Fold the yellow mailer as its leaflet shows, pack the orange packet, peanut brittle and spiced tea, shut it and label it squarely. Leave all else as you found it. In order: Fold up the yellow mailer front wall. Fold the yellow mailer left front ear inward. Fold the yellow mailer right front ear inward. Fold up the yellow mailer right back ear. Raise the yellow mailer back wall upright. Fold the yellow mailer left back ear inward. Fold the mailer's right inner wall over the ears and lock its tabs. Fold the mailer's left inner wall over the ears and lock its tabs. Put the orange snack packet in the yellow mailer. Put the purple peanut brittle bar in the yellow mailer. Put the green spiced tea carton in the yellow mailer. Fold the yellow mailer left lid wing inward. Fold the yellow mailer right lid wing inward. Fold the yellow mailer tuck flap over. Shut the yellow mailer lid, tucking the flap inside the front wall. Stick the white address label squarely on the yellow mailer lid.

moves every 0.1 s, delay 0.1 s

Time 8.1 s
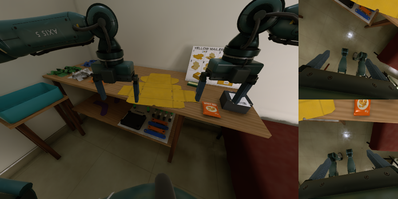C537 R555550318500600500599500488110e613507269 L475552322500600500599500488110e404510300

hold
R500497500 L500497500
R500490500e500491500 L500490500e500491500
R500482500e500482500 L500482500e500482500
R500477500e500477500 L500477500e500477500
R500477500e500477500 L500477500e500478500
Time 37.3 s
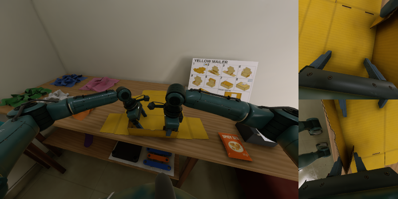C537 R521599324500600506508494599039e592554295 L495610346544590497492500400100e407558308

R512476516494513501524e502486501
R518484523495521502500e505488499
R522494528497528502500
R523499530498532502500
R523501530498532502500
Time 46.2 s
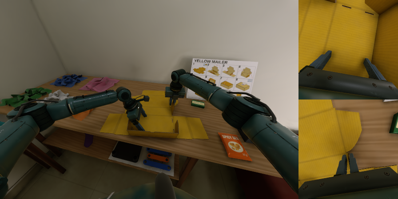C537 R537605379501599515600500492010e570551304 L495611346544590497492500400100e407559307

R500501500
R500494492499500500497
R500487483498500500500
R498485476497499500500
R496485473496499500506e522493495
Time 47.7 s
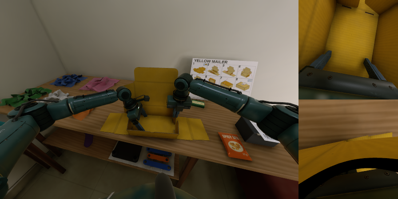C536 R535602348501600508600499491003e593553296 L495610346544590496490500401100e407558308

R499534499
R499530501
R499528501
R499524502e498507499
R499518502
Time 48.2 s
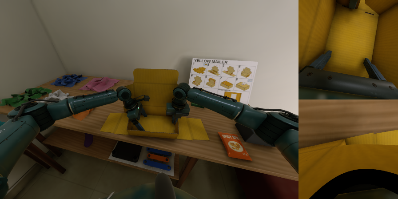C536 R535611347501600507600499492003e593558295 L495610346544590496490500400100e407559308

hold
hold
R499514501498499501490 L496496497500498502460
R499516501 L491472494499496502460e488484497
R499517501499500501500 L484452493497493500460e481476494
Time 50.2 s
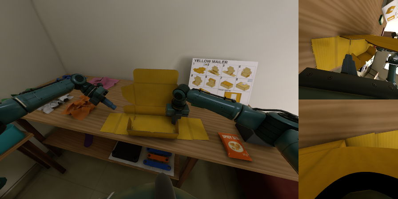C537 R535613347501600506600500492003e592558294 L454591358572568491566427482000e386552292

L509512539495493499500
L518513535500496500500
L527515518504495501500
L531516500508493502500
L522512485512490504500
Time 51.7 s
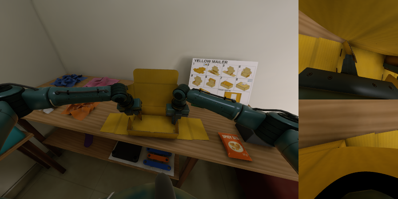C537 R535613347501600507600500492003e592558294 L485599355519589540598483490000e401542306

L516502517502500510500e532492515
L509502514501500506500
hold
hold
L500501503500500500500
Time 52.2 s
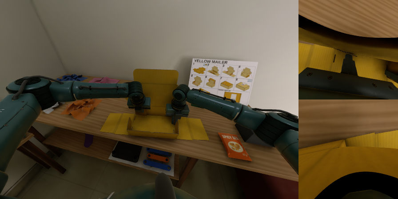C537 R535613347501600507600500492003e592558294 L491600360508590543599497490000e416540314

L498494499
L494479492
L488471483501500500540
L483476477502500501540
L478490473503499502540
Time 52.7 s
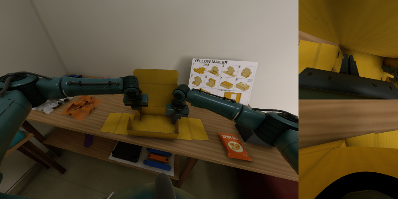C537 R535613347501600507600500492003e592558294 L487590354508589545599497489007e411536312

L476503472504499502532e476497486
L479517476503500501500
L487530486502500501500
L494538496
L499540502
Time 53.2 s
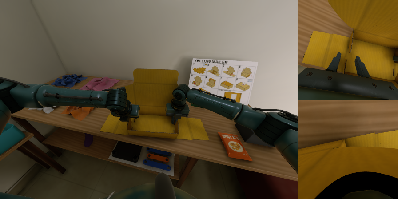C537 R535613347501600507600500492003e592558295 L477597343505586550600500490044e400537306

L501534509499500500474
L503524516e506509504
R500516500 L504514521e508503505
R500514500498500501500 L503511521e509503505
R500511500497500501500 L502511517e507503504
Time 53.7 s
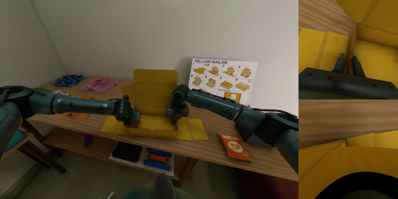C537 R535613347501600506600499492003e592558295 L478609351505587550600500490018e404544308

R500507500496500501500 L502508509
R500503500495500501500 L500507504
R500500499494500501500 L500506503501500500500
R500499499 L499506503501500500482
R500499500498500500500 L499507502
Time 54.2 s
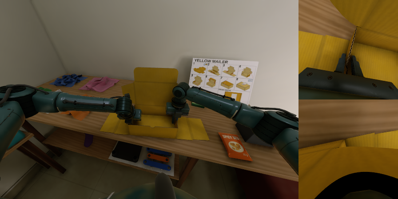C537 R535612346501600501600499492002e591558295 L479609352506587549599500489018e404543308

hold
hold
hold
hold
hold
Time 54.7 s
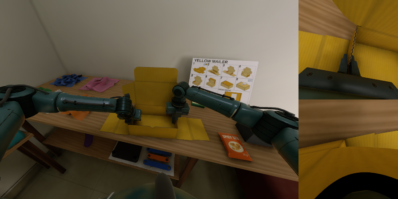C537 R535612346501600499600499492002e591557295 L479609352506587549599500490004e404543308

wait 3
L500508501
hold
hold
R499497500501499500520 L500510501
R499492499 L500511501
R500482498
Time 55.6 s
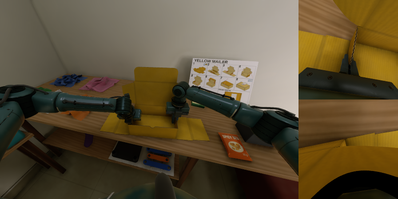C537 R535611346501600500600499492009e591557295 L479609352506587549599499490002e404543308

R501474497
R502465495500500501500
R505461494501501502478
R513467494503502507500e523487489
R521478494506502513500
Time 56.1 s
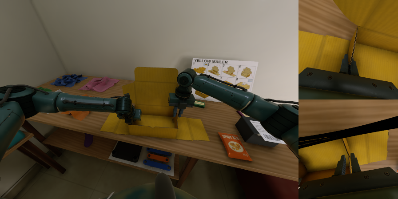C537 R536593343498600502600502491012e594551295 L479609352506587549599499490002e404543308

R530490494508502518500
R535497494509503521500
R539502495509503522500
R543506494508502522500
R548511494505501523500
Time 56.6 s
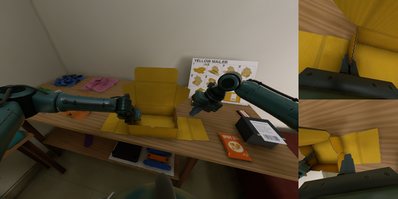C537 R557590339460589520590543490000e622556268 L479609352506587549599499490002e404543308

R551516494502500522500
R549520495501499519500
R543523495501499515500
R535526496500499510500
R526527498500500505500
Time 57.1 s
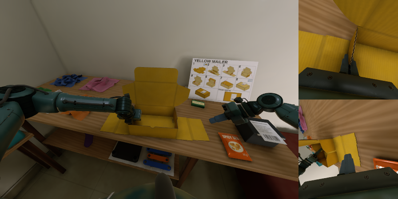C537 R579599336434572522572569492000e629560250 L479609352506587549599499490002e404543308

R514518500500500502500
hold
R500501501
hold
hold
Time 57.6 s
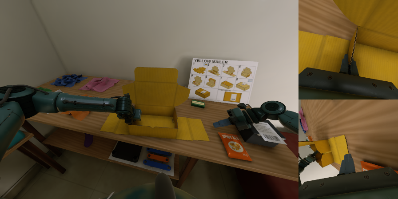C537 R585605335432570522570571493000e629562248 L479609352506587549599499490002e404543308

hold
hold
R500500501
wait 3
L500511501501500499500
L500511501501500496500
L500511501500500494500
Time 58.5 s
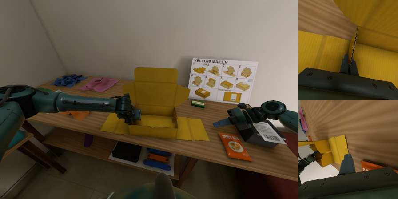C537 R585605335432570522570571493000e629562248 L479609352506587549599499490002e404544308

R499501501 L500511501500500494500
R494503502e500499501 L500511501500500494500
R487506502500501500500e500499502 L500511501500500494500
R480507503501501500500
R475508504502501500500 L501511500
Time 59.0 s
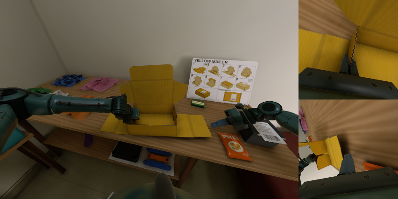C537 R581606336432570523570571492000e629561249 L479609353514586548599489490002e400544306

R474502503502502500500
R476492503502503500500 L501511500501500500500
R479482503502502500500 L501511501501500502500
R482477503502502501511 L501511501501500504500
R483476502 L501511500501500503500
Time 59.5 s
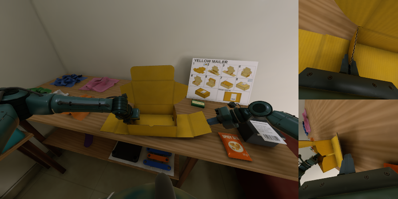C537 R569602337433569528570571492000e628562249 L478609353511587549599493490002e401544306

R486478501501501501525 L501511500501500503500
R487482502501501502500 L501512500501500504500
R487487502502501503521 L501512501501500503500
R489489502502501503500
R489491502502502503518
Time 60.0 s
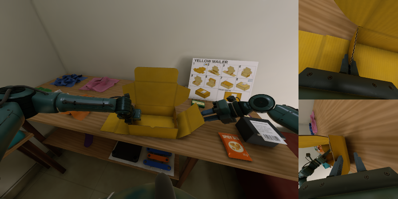C537 R561591338432566532567573493038e629560250 L479609353506587549599499489002e404544308

R486492503502502503500 L500511500501499501500
R483493503502502502518
R481495503502502502500
R479496503502502503517
R478499504e496501510
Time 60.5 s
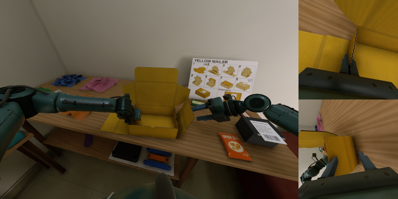C537 R553588338431562537564576493069e628560252 L479609352506587549599499489002e404544308

R475501505502502502516
R472504506502503501500
R469506505502503500500
R473506506502503498500
R478505505502503497485
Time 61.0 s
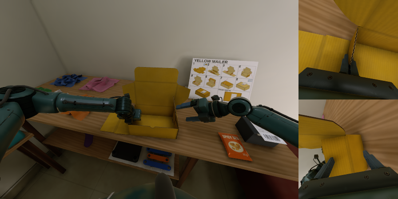C537 R539589341432559543563577493089e625563258 L479609352506587549599499489002e404544308

R483505505502502494500
R485508505501502490483
R488514505500502482500
R492520506499502475493
R496521506498501473500
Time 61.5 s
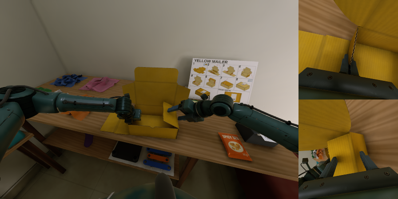C537 R530593343448571547578562492066e619564268 L479609353506587549599499489002e404544308

R501522505498501475487e478492529
R504520505498501478500
R505521504497500480482
R505520503496500480500 L500510500
R504520501497500479493 L500508500500500501519
